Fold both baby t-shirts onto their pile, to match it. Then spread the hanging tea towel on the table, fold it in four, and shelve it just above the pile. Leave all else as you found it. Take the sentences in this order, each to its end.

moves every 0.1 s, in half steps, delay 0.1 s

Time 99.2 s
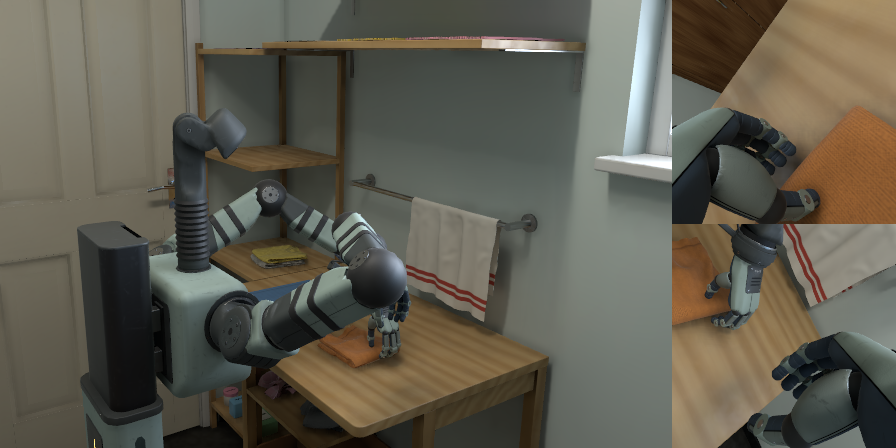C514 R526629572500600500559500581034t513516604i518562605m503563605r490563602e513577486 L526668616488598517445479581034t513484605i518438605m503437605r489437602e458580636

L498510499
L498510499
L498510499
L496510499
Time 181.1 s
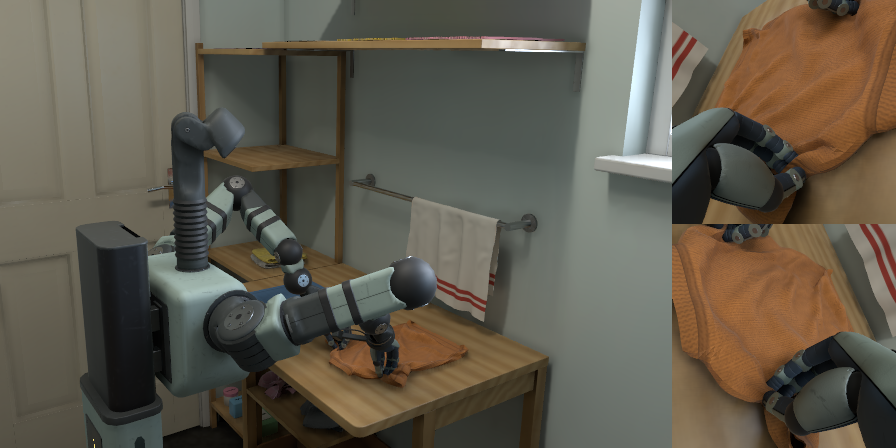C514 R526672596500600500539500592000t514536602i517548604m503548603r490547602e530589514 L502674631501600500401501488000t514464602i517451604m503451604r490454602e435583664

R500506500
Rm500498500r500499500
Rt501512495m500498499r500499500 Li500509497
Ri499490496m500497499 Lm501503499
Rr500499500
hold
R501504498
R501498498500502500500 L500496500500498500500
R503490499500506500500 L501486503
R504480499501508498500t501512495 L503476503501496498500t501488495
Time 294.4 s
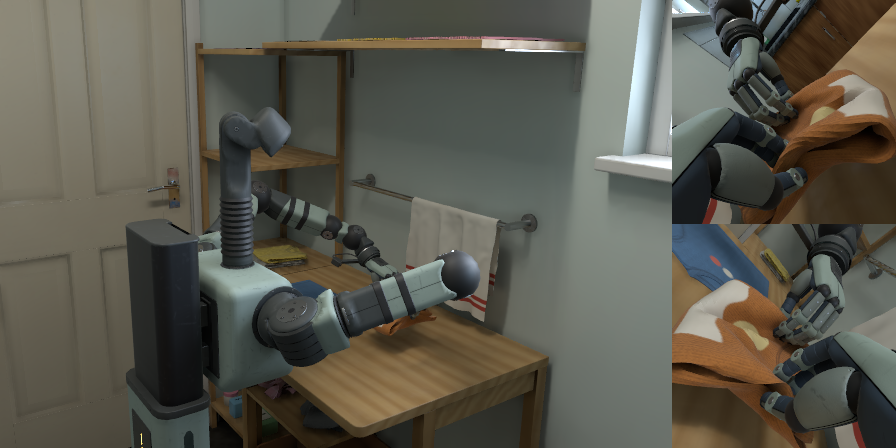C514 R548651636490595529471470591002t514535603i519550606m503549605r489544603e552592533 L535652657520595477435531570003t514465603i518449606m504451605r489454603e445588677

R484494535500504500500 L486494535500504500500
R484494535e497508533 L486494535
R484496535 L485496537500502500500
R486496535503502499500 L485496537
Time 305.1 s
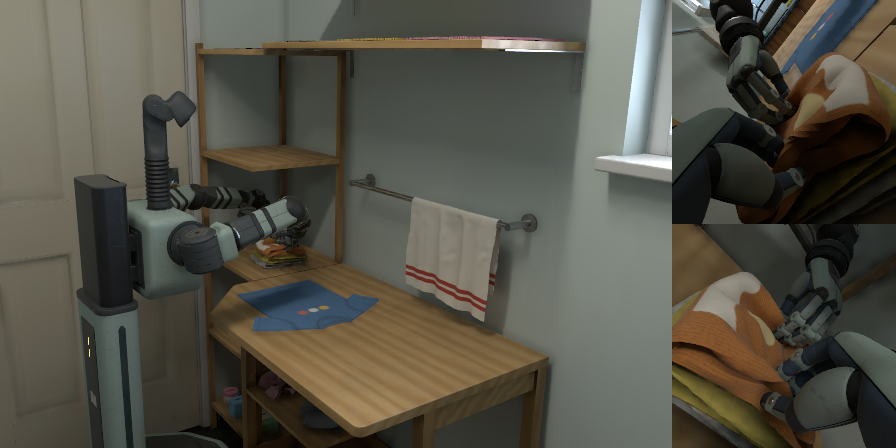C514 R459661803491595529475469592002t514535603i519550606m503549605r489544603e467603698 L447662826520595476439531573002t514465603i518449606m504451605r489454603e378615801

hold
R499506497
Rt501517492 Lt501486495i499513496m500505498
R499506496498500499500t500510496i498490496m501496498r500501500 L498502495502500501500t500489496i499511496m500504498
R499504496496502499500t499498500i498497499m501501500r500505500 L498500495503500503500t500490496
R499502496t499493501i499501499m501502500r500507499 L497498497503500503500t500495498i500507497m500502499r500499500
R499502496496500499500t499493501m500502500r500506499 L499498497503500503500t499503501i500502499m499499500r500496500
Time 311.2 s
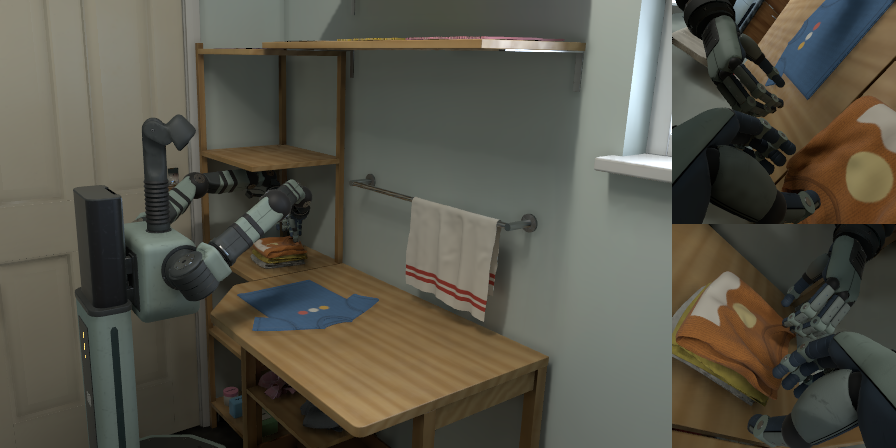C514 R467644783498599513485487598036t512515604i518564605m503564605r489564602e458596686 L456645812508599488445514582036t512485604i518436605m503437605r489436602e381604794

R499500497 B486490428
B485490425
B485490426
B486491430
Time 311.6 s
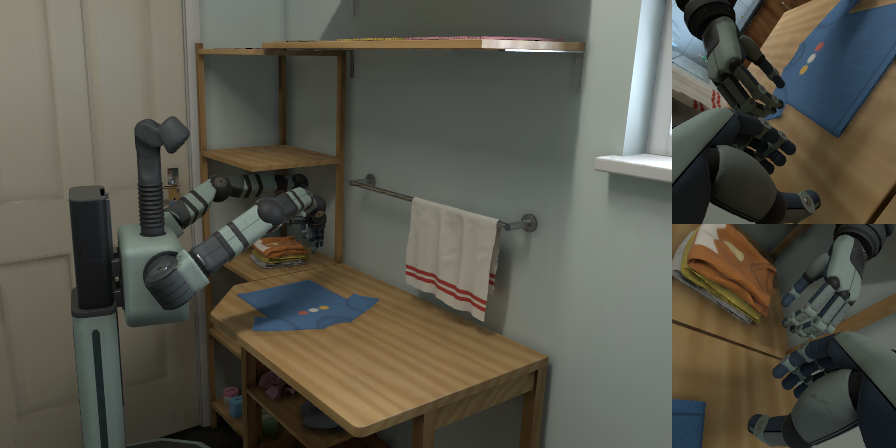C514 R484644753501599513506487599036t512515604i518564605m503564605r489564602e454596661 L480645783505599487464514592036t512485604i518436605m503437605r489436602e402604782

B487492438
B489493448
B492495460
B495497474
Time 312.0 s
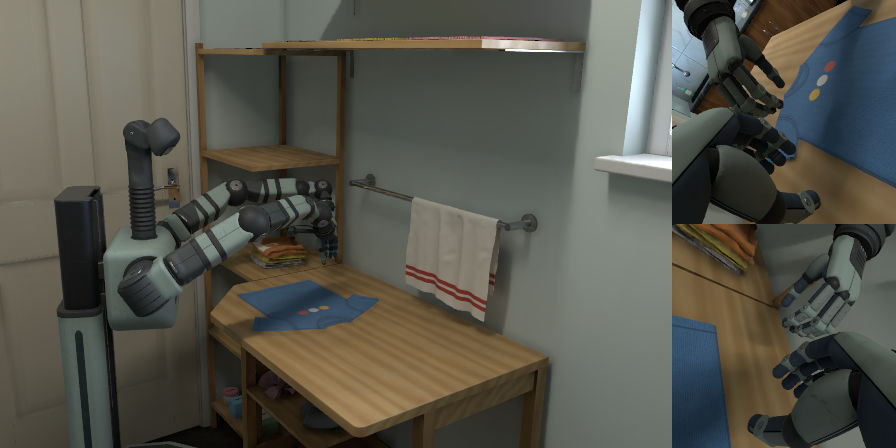C514 R492644726503599513523487596036t512515604i518564605m503564605r489564602e447596639 L493645757503599487480514597036t512485604i518436605m503437605r489436602e418604768

hold
hold
hold
R497500490500506500500i500499500 L498502493500498500500 B500500499
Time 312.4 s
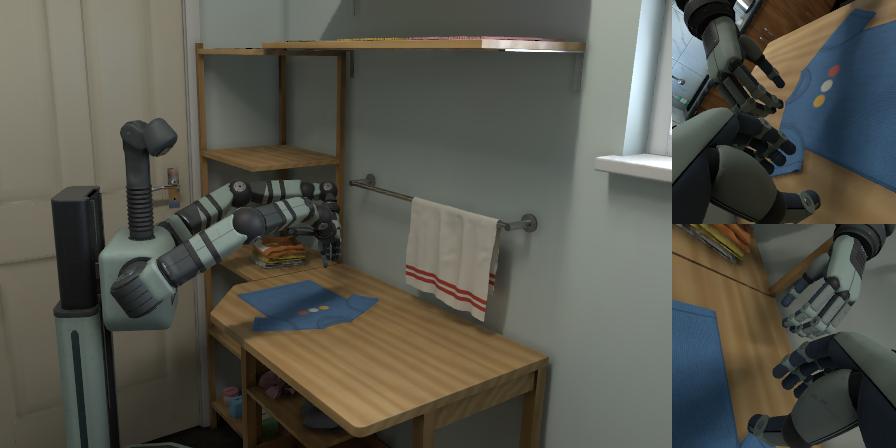C514 R494644722504599513526487596036t512515604i518564605m503564605r489564602e445597634 L496645752502599486483514598036t512485604i518436605m503437605r489436602e421604764

R494500481500512500500m500499500r500499500 L501504485500494500500r500501500
R492500474499516502500 L503506484502494501500
R491500476497518501500t501500500 L503508486502492501500t500499500i500501500m500501500
R493502477497520501500 L503510484500492500500t500496500i500502500
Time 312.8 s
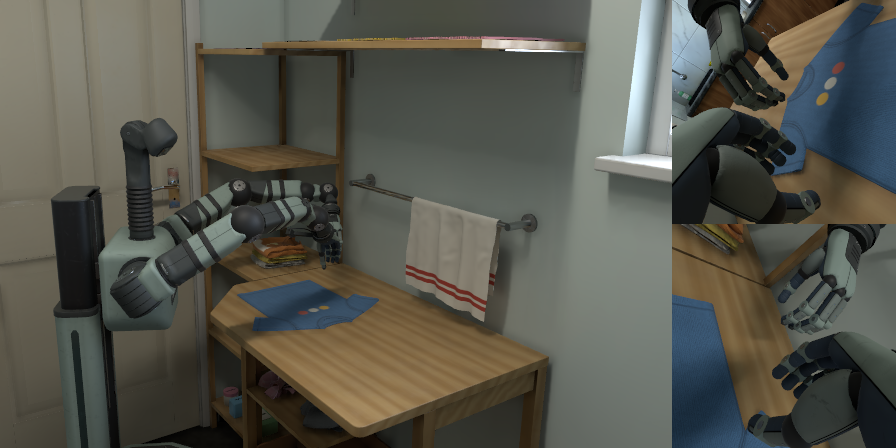C514 R493645719504599512533487593035t512515604i518563605m503563605r489564602e444595631 L497646750502599487481514597036t512485604i518436605m503437605r489437602e421603764

R491502476497520501500t500501500i500499500 L505508485501492498500t500499500i500501500r500501500
R490504473499522502500t500504500m500499500 L506508483501492498500t500497500i500502500
R491504471499524502500t500501500r500499500 L506510481500490500500t501493499i500504499m500502500
R491504470497524503500t500503500i500499500 L507512479500490500500t500499500i500501500m501500500
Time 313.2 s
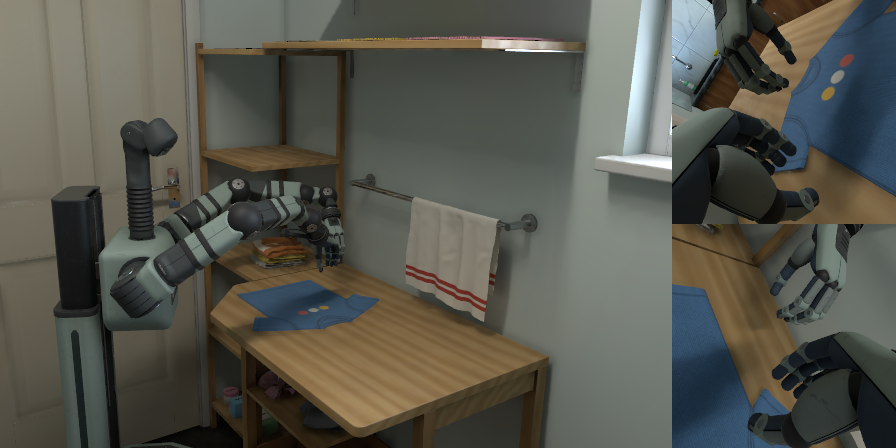C514 R491646713504599510549489586033t513517604i518563605m503563605r489563602e444592627 L498649747504599487474513596032t512482604i518438605m503438605r489437602e420602764

R491504470497524503500t500499500m500499500 L507512479502490501500t500496500i500503500m500502500r500501500
R490504469497526501500r500499500 L507510479502488501500t500503501i500499501m500501501
R488504468497528501500t500499500m500499500r500499500 L508510477500488500500m500501500r500501500
R488506468497528503500t500504499i500499500 L508510477501488498500i500499500r500501500
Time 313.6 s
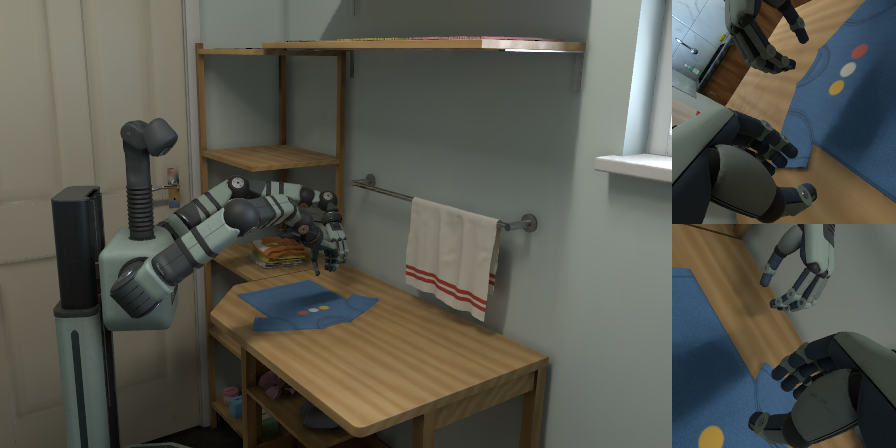C514 R490647707504600507565492576032t513517604i518562605m503562605r489562602e442589623 L500652743504599488466513593028t513480604i518440605m503439605r489438602e420600763

R488506468497528503500t501508499i500497500m500499500r500499500 L508512475501488498500t500501500i500501500m500501500r500501500
R488506466497530503500t500501500i500501500m500501500 L508510475500488500500i500501500r500501500
R488506466497530503500t500503500i500498500m500498500r500499500 L509510474500488500500t500499500m500501500r500501500
R488508466497530501500t499497500i500499500m500499500r500499500e497496503 L511510474502488501500m500501500r500501500
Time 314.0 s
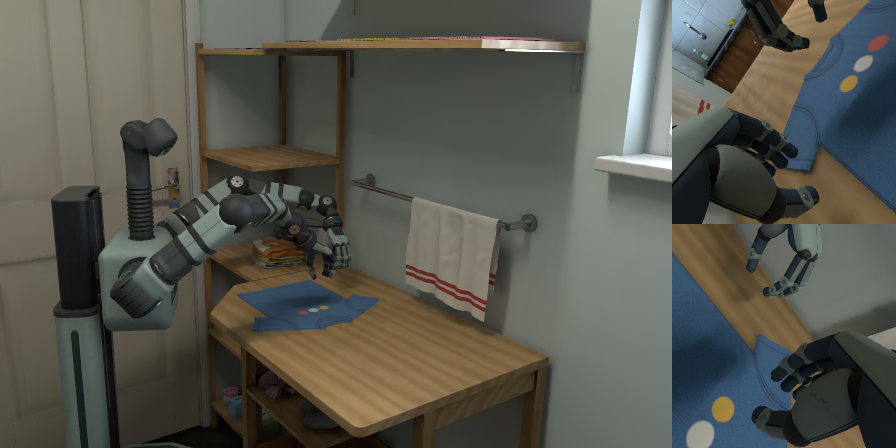C514 R488649701502600504580496560027t513521604i518561605m503561605r489561602e440586622 L503654738505599488458513590029t513482605i518440606m503440605r489439602e420599763

R486508466496532501500t500498500i500499500r500499500e498498506 L512510472502488501500t500498500i500501500m500502500r500501500
R486508468497532503500i500499500m500499500r500499500e495496509 L512510472501486498500t500496499i500503499r500501500
R485508470497532503500e492494510 L512510472501486498500t500499500i500501500m500501500
R484508467497532501500 L510508472502488501500
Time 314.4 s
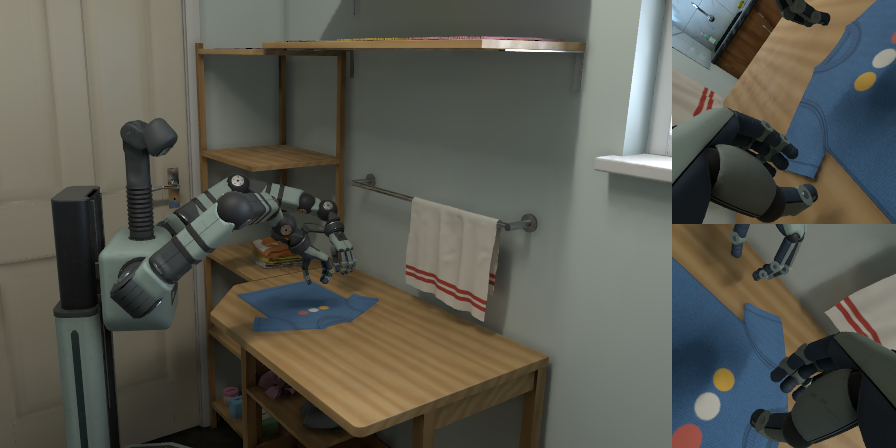C514 R485651694501600501592499540027t513519604i518559605m503560605r489560602e439584622 L506657733506599489450512585024t513479604i518442605m503442605r489440602e421598761

R484508467498532499500 L512508472502490501500
R486508468500534500500 L512510470502490501500
R486510468500534500500 L512510470503490503500
R483508469500534500500 L512508470503490503500
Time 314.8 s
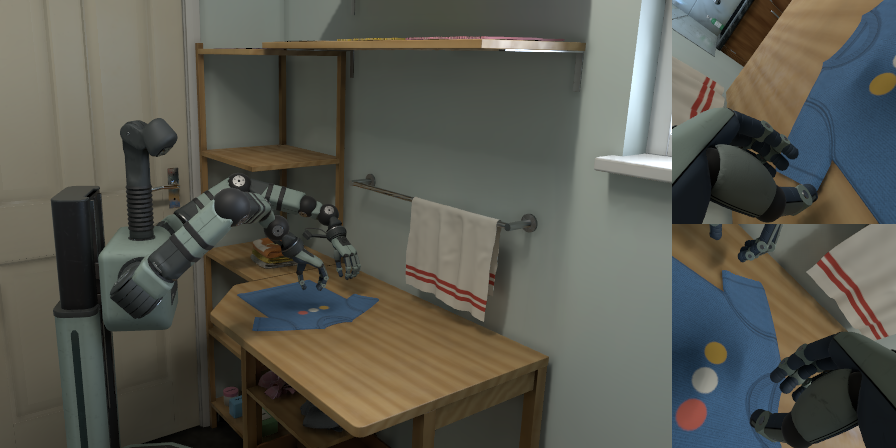C514 R482653687500600501599500516027t513519604i518559605m503559605r489560602e437583624 L509659727506599491443511582025t513480605i518442606m503442605r489441602e423598758

R483510469500532500500e482486521 L512506470504490501500
R483510469500532500500e475480523 L512506470504490501500
R483510469500532500500e474484525 L512506470502490501500
R484510471500532500500e479488524 L514506471502490501500
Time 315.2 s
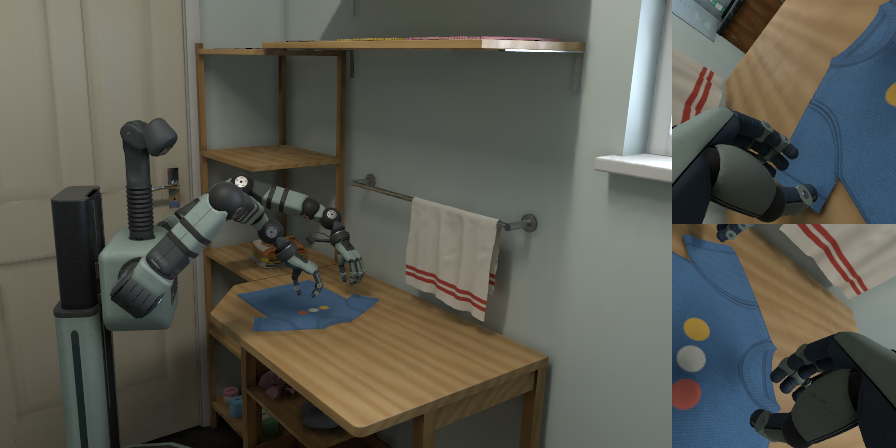C514 R479656681500600500600500492027t513519604i518559605m503559605r489560602e433580627 L512661721505600494437508577025t513480605i518442606m503442605r489441602e426597753

R484510471500532500500e478488526 L514506471504492501500
R484510471500532500500e478488526 L512506470503492503500
R484510473500530500500e481494525 L510506470501490503500
R486510474501530498500e489500520 L512504472502490501500
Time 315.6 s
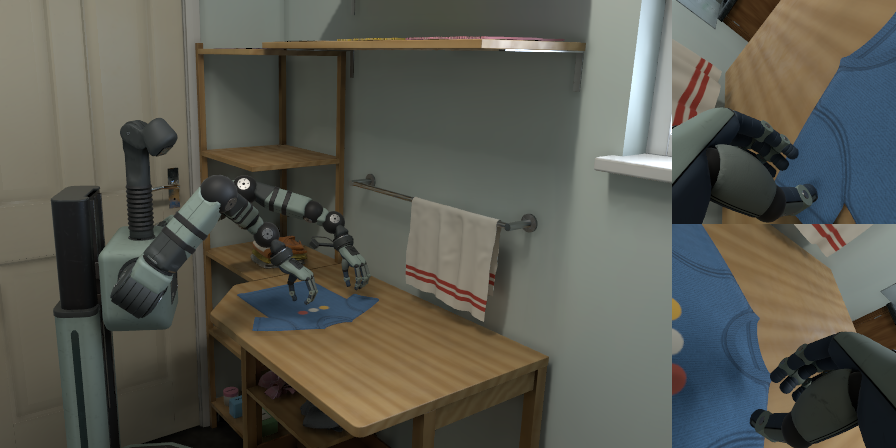C514 R476658675500600500595500469027t513519604i518559605m503559605r489560602e428577632 L515663716503600496432505573025t513480605i518442606m503442605r489441602e429598749

R486510474501528498500e497504516 L512504472504492501500
R485510476500528500500e494502517 L511504474504492501500
R485510476500528500500e489500520 L512504472502492501500
R484510478500526500500e492502516 L510504476502492501500
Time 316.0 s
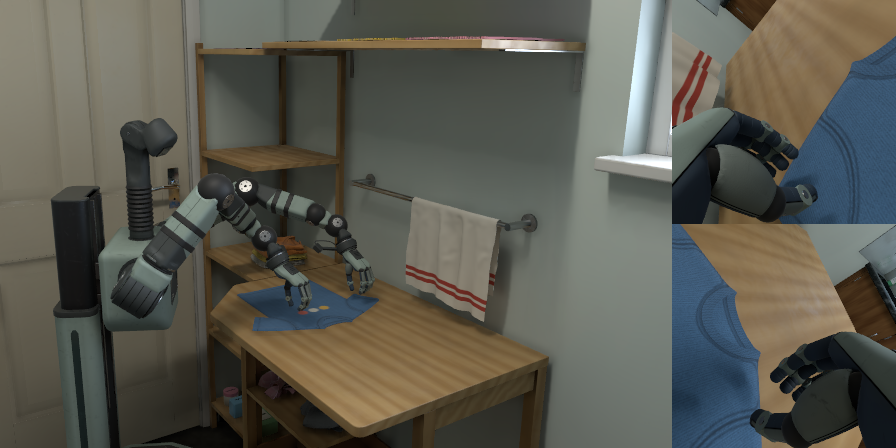C514 R474661671500600500588500452027t513519604i518559605m503559605r489560602e426576636 L517664711502600497428503569025t513480605i518442606m503442605r489441602e431598744

R486510480500524500500 L510502476502494501500
R488508481500522500500 L510502476502494501500
R488508481500522500500e500504513 L508502477502494501500
R487508483500520500500e493500514 L507502479502494501500
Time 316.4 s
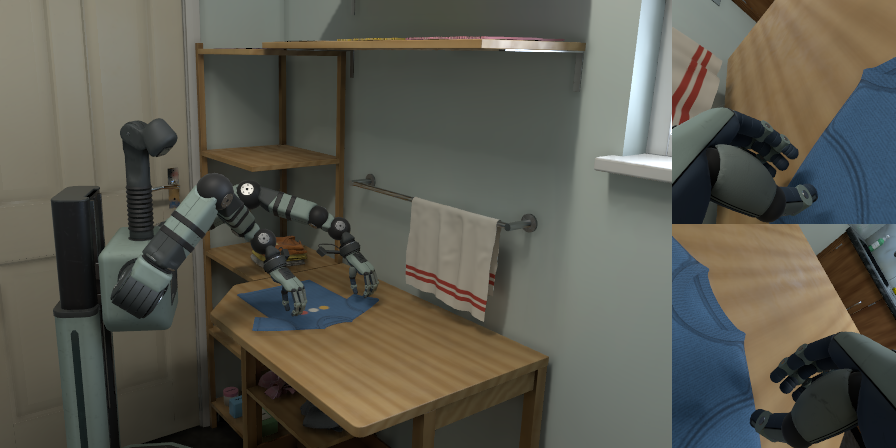C514 R471663666500600500576500435027t513519604i518559605m503559605r489560602e425577638 L520665705501600499424502565025t513480605i518442606m503442605r489441602e433599739

R488508485500518500500e493502514 L506500481502494501500
R490508486500518500500 L506502483502494501500
R491506489500516500500 L505500485501496503500
R494502492 L504498489
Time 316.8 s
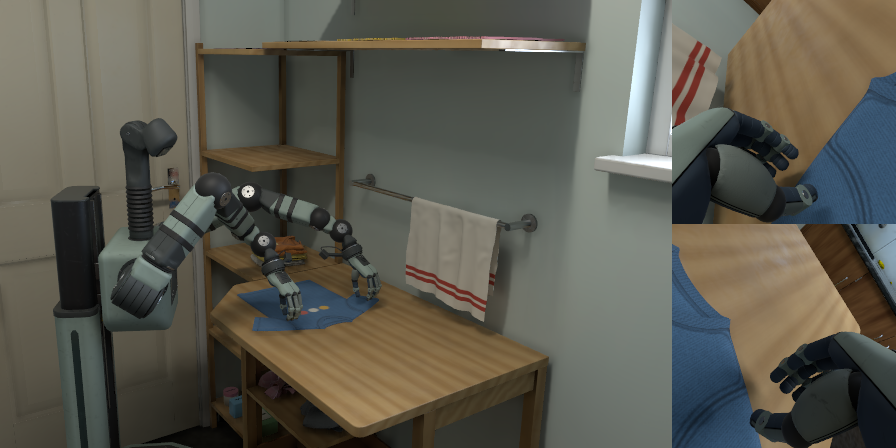C514 R469665664500600500567500426027t513519604i518559605m503559605r489560602e424577640 L522666702501600500422501562025t513480605i518442606m503442605r489441602e435600735

R497500497
hold
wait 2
L497500501
R497500501
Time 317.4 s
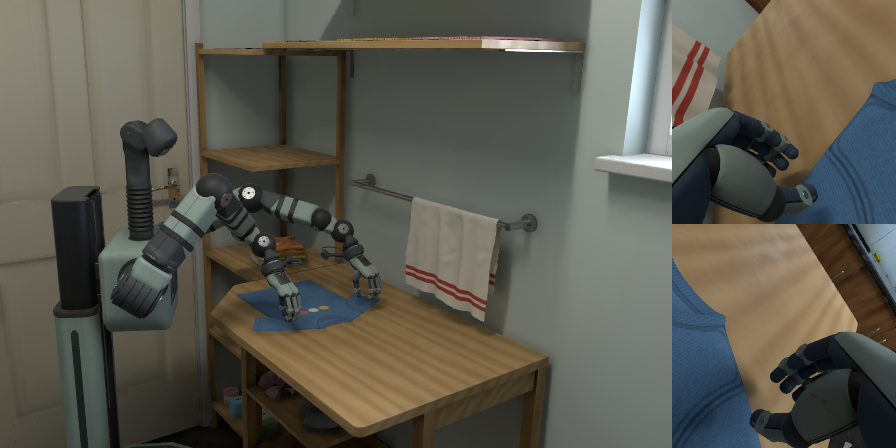C514 R468665663500600500565500424027t513519604i518559605m503559605r489560602e424577641 L522666701500600500421500562025t513480605i518442606m503442605r489441602e436601733

L497500501
L497498501
hold
hold
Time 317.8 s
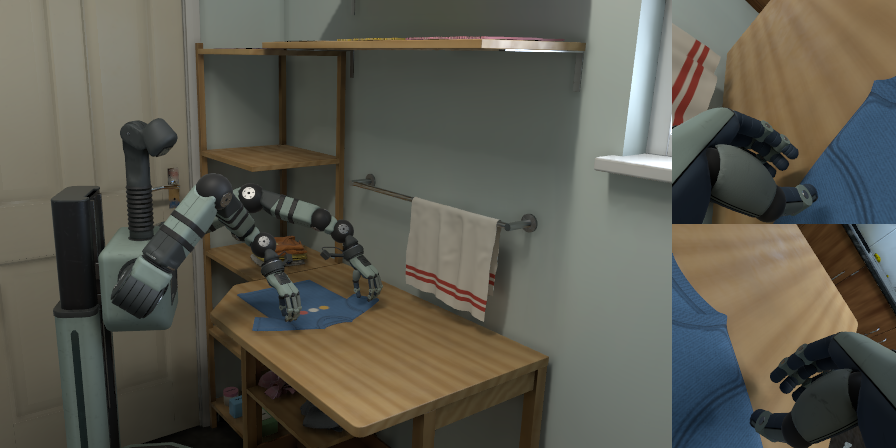C514 R468665663500600500565500424027t513519604i518559605m503559605r489560602e424577641 L522666701500600500421500562025t513480605i518442606m503442605r489441602e435601734

R497500497
R496504499 L499502496
R496508499 L502508494501498498500
R498510499 L502510494
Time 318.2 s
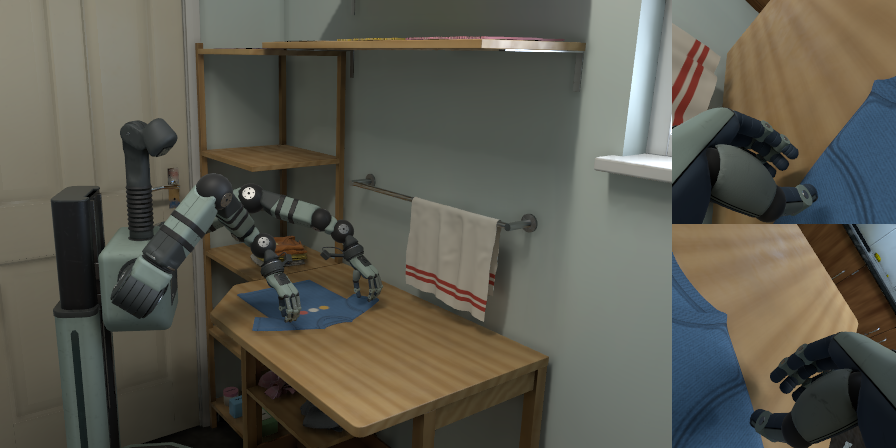C514 R468666663500600500565500424027t513519604i518559605m503559605r489560602e424577641 L523666701500600500421500561025t513480605i518442606m503442605r489441602e436601734

R498510499 L499510496
R496510501 L499510496
R496510499 L499510496
R498510499 L499508497
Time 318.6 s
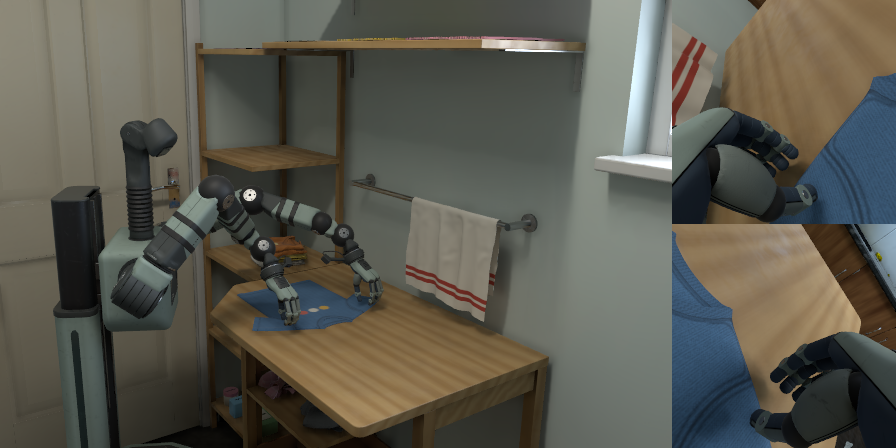C514 R468669663500600500565500424027t513519604i518559605m503559605r489560602e425578642 L523669700500600500421500561025t513480605i518442606m503442605r489441602e436602733

R498510499 L498508499
R498510499 L498510499
R499510497 L498510499
R499510497 L498510499
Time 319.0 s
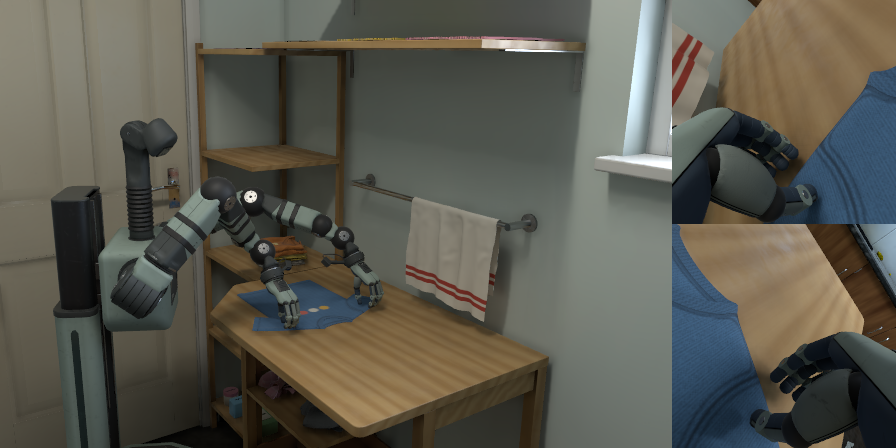C514 R468671664500600500565500424027t513519604i518559605m503559605r489560602e426580642 L523671700500600500421500561025t513480605i518442606m503442605r489441602e437604733

R498510499 L496510499
R498510499 L496508499
R498510499 L498508499
R499508497 L498506499
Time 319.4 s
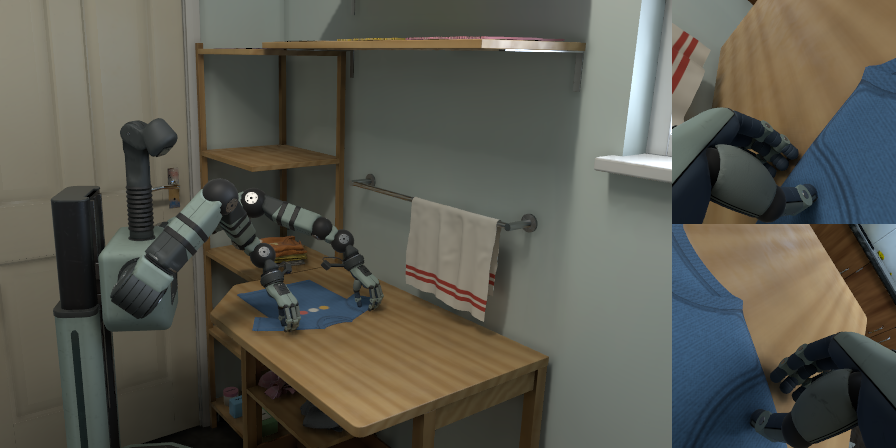C514 R468673664500600500565500424027t513519604i518559605m503559605r489560602e427581643 L523673700500600500421500561025t513480605i518442606m503442605r489441602e437605733

R499498497 L498498499
hold
hold
Lt499501500
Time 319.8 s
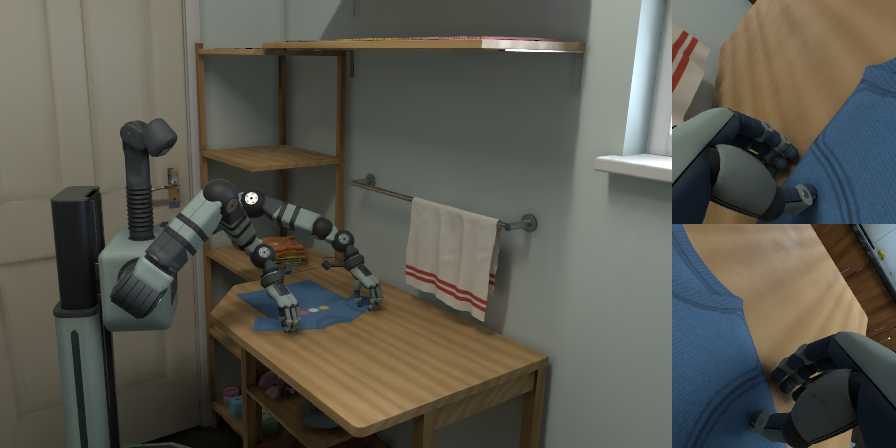C514 R468673663500600500565500424027t513519604i518559605m503559605r489560602e427581643 L523673700500600500421500561025t513479604i518442606m503442605r489441602e437605733

hold
hold
Rt499501501
R498500499 L496500499
R498502499 L496502499
R498506499 L498504499
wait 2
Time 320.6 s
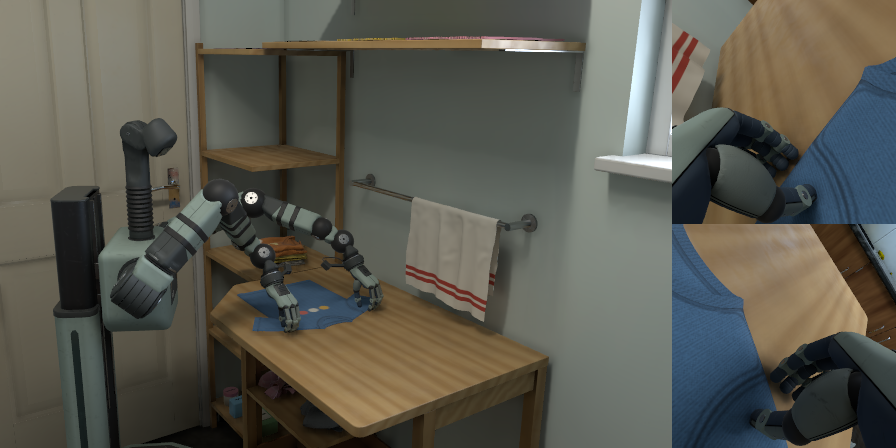C514 R468673664500600500565500424027t513520605i518559605m503559605r489560602e428581643 L523673700501600500421500561025t512479604i518442606m503442605r489441602e437605733

L498506499
hold
Rt500501499m500499500r500499500 L498506499t500499500i500502500m500502500r500501500
R498504499t500504499m500499500r500496500 Lt500498500m500501500r500504500
R496504501t500508499i500498500r500495500 L496506501t501493499i500505499m500502499r500507500
Rt500502500m500498500r500498500 Lt500498500i500502500m500502500r500501500
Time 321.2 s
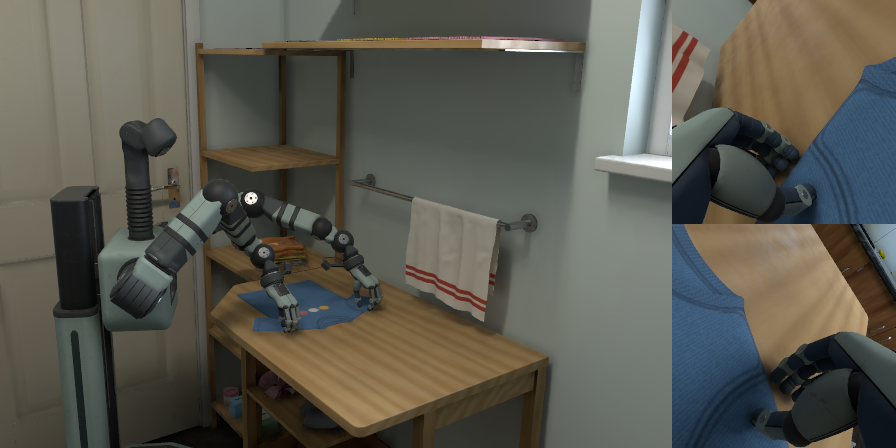C514 R468674664500600500565500424026t513520604i518559605m503559605r489559602e428581643 L523673700500600500421500561024t512479604i518443606m503443605r489442602e437605733

R497504501i499500500m500499500r500498500 L496506501t500497500i500503500r500503500
R497504501t500506498i500496499m500497499r500497500 L496506501t501490497i499506498m500503499r500504500
Rt501514496i500492498m500495499 L496506501t502482494i499511496m500506498r500506500
R496504501t502519493i500489497m500494498 L496504501t502481494i499511496m500506498
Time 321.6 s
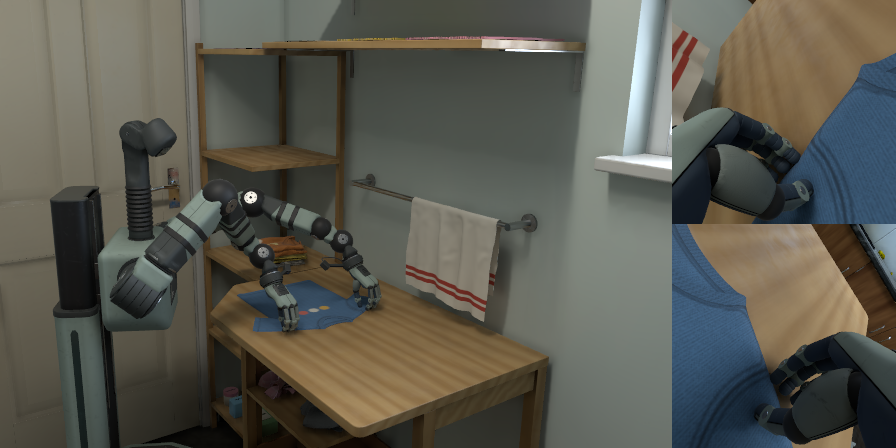C514 R467674664500600500565500424020t513525604i517557605m503557605r489555602e427581644 L522673701500600500421500561017t513475604i518447605m503445605r489446602e437604734

R496502501t502515495r500498500 L496502501t501487496i500507498
R496500501t501509497i499494499m500496499r500498500 L496502501m500503500r500502500
R496500501r500497500 L496502501t501491496i500508498m500503499r500502500
R497504503t501507498i500494499m500497500 L493504502t501490496m500504499r500503500
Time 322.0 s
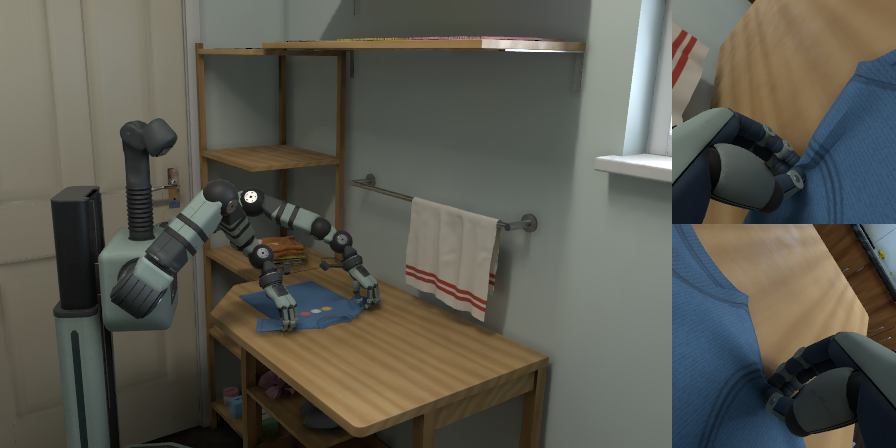C514 R467674665500600500565500424000t514538600i517550603m503551603r489552602e427582644 L522674701501600500421500561001t514465601i517452604m503450604r489451602e437604734

R497506503t501508497i500493498m500496500r500497500 Li500509497m500504499r500503500
R495506502t501509497i500492498 L493506502t501489495i500510497
R494506504t501509496m500496499r500497500 Lt501488495m500504499r500502500
Rt501510496i500491497m500496498 L495506502
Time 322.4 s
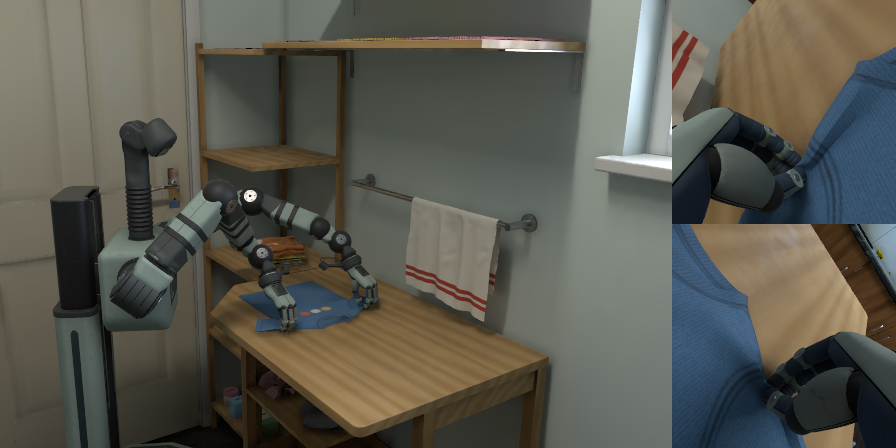C514 R466674665501600500564499423000t514538601i517550604m503550604r489549602e427582645 L521674701501600500421501561000t514465602i518452604m503452604r489454602e436604735

R494506504i500490497m500495499r500498500 L493508502i499510496
R494504504 Lt501487495i499511496m501504499r500501500
Rr500499500 Lr500501500
Rt501511495i499490497m501495498r500498500 L496506501
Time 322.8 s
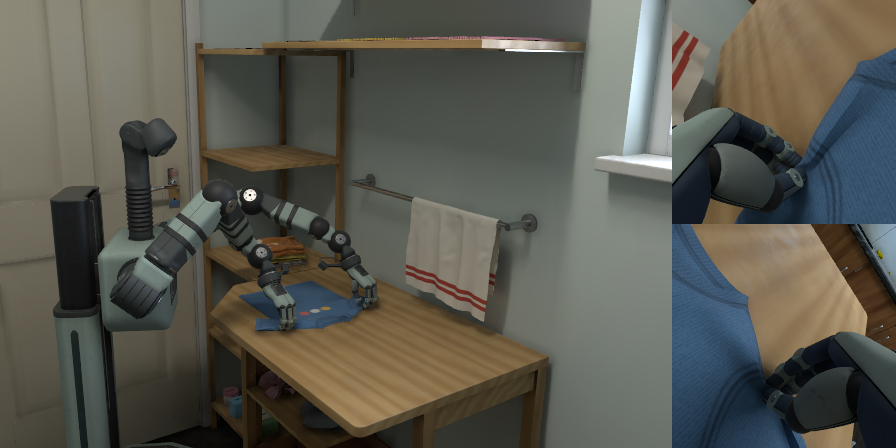C514 R466674665500600500564500423000t514538601i518550604m503548605r489547602e427582645 L521674702501600500421501561000t514465602i518452604m503452604r489455602e436603736

R497506501 Lt501486494m500505498r500501500
R497506501502500501500t501512495i499490496 Li499512496r500501500
R497506501i499489496
Lr500501500
Li499512495r500501500
Rm500495498
R497502501 L495504502t501485493
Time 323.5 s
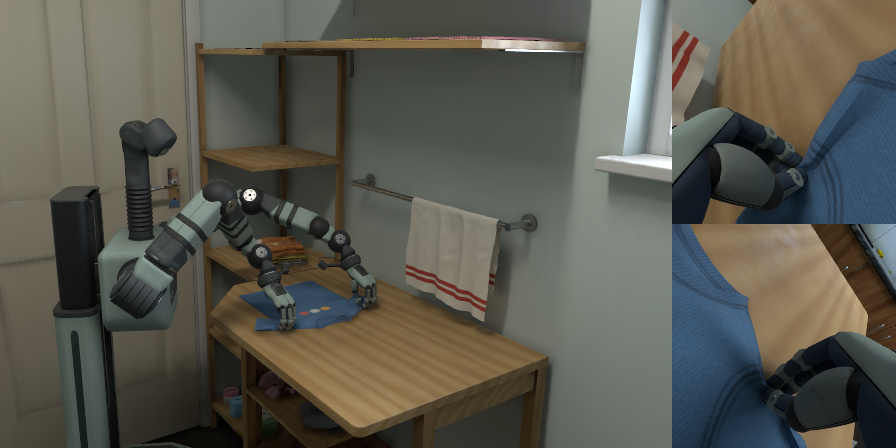C514 R466674666501600500564500423000t514538602i517549605m504548605r489545602e427582645 L521674702501600500421501561000t514465603i518453605m503453604r489457602e436603736

R497496501499498502500 L495498502501502503500
R497490501t501513494r500499500 L494492504
R498484499500498500500 L497486503
R499480497500498500500 L497482503500502500500
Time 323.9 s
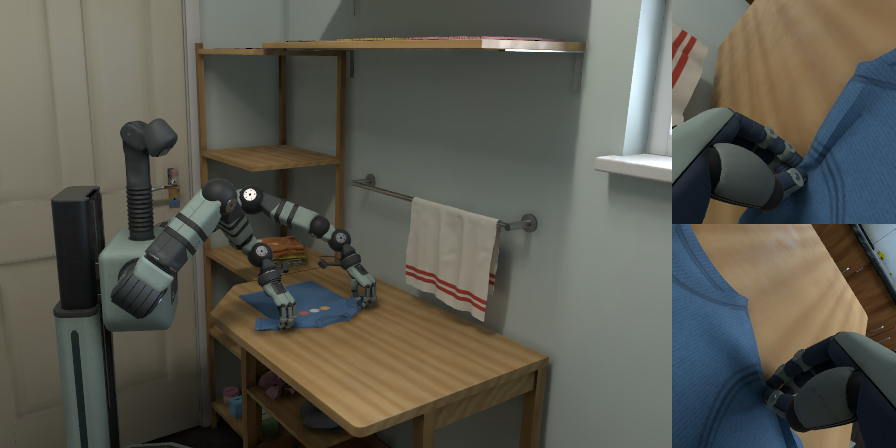C514 R466673666500600500565500424000t514538602i517549605m504547605r489544602e426581645 L520673703500600500421500561000t514465603i518453605m503453604r489458602e436603736

R499480497500498500500 L495480502
R498480499500498500500 L494480504500502500500
R498480499500498500500 L494480506500502500500
R500478500500498500500 L494478506500504500500
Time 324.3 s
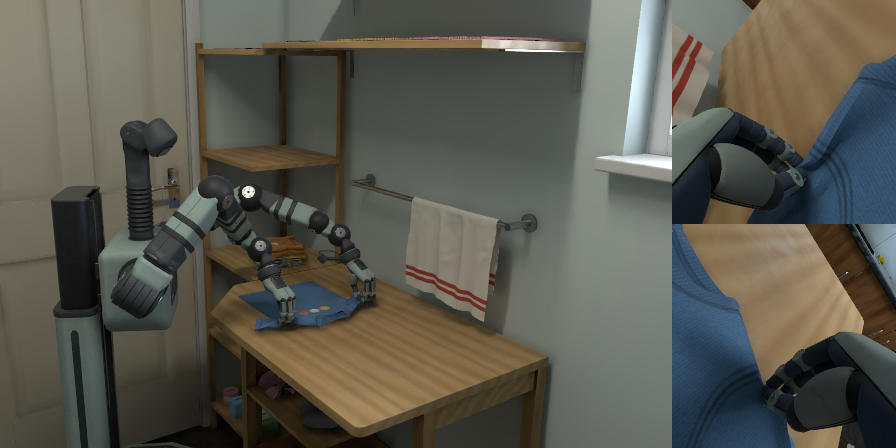C514 R466669666500600500566500425000t514538602i517549605m504547605r489544602e424579644 L520669704500600500422500563000t514465603i518453605m503453604r489458602e435601736

R501478498500498500500 L494476506
R501478498500494500500 L496476507
R501476498499492502500 L493476508
R501474498499490502500 L492474510502498501500
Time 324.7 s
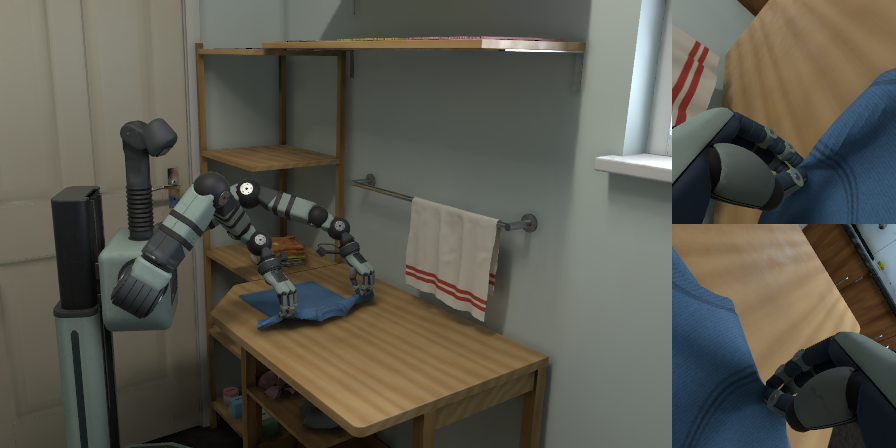C514 R466664666500600500569500427000t514538602i517549605m504547605r489544602e422576642 L519664705500600500423500564000t514465603i518453605m503454604r489458602e433598737

R503474499500488500500 L491472514502496501500
R505472498501486498500 L490470516500496500500
R506472496500486500500 L489470520500496500500
R508470496500486500500 L489472520500496500500
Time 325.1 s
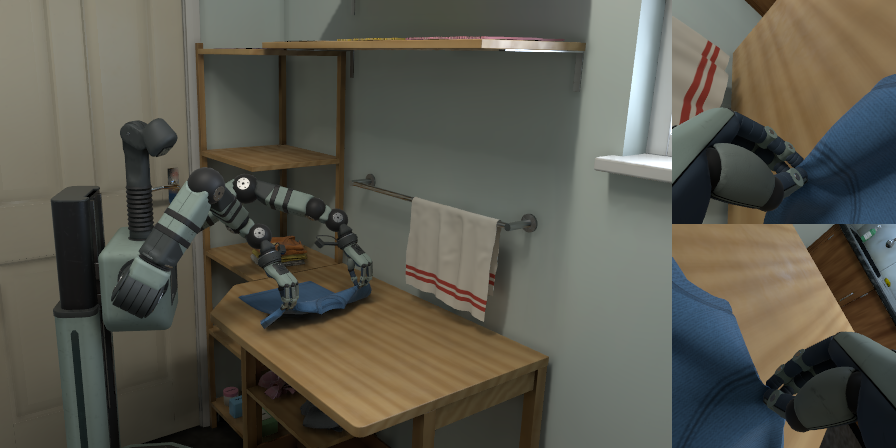C514 R467659666500600499575500434000t514538602i517549605m504547605r489544602e420573639 L518659709499600500421499562000t514465603i518453605m503454604r489458602e431595739

R510470495502486501500i500488496 L487470519500496500500
R512470496502486501500 L487468519500496500500
R513472494500486500500m500495498 L489468520500496500500
R513472494500484500500 L490470518500496500500
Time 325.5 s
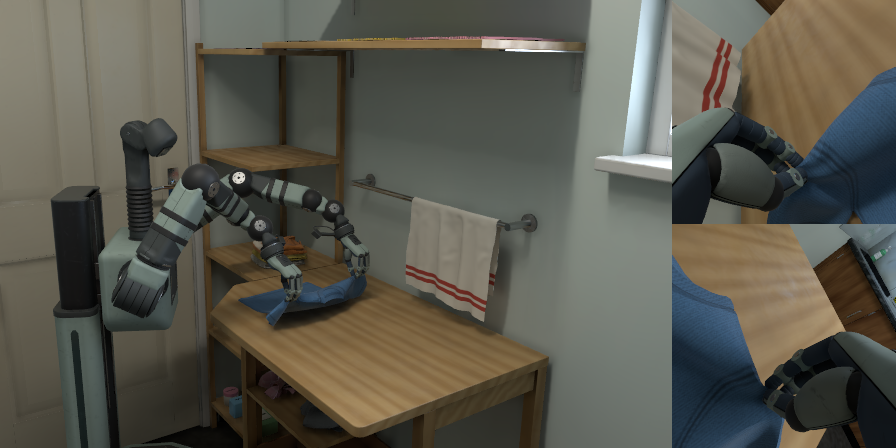C514 R470652665499600500581501442000t514538602i518549605m504547605r489544602e418570634 L515653713499600500420499560000t514465603i518453605m503454604r489458602e427591741

R515472494500484500500m500495498r500499500 L490472518500494500500
R515472493500486500500t501514494 L490472516
R515474493500486500500 L490474511502496501500
R516476495500484500500 L493474508502492501500
